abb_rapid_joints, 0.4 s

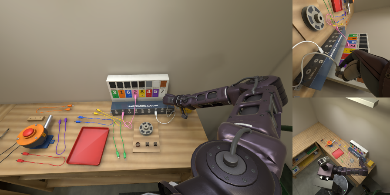R joints 68 85 -113 96 -42 -14 77, 443 -467 153, 45 -50 -74, 75 66 0, 2, tips 13 30 104, 13 50 105, 6 38 53, -8 35 48, -18 34 43. Torso joints 848. Base. Head -37 46. Camera 115 -53 725, 56 -42 -72, -60 -80 0
MoveAbsJ [67.7,84.9,-113.5,95.8,-41.9,-14.5,76.7], vmax, fine, tool0;
g_MoveTo 1.5;
Set_thumb [12.8,29.7,104.2];
Set_index [13.4,49.6,105.1];
Set_middle [5.5,38.1,52.8];
Set_ring [-8.3,34.9,47.5];
Set_little [-18.0,34.5,43.1];
Set_torso [848.1];
Set_base [0.0,0.0,0.0];
Set_head [-36.9,46.0];

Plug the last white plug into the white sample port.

MoveAbsJ [60.8,81.8,-104.4,87.1,-102.8,-7.5,132.8], vmax, fine, tool0;
g_MoveTo 0.0;
Set_thumb [15.8,48.7,97.2];
Set_index [16.1,31.8,97.2];
Set_middle [5.5,38.1,52.9];
Set_ring [-8.4,35.5,47.0];
Set_little [-17.9,35.0,43.1];
